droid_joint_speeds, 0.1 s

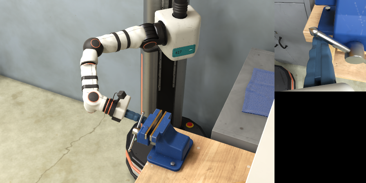R joints -30 100 79 9 64 -126, 475 -337 940, 52 80 -29, 85 -47 21, 0. Torso joints 629. Camera 1577 -749 2049, -73 26 -64, 33 94 0

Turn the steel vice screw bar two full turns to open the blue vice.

[-0.02, 0.25, -0.20, 0.51, -0.30, -0.08, 1.00, 0.000]
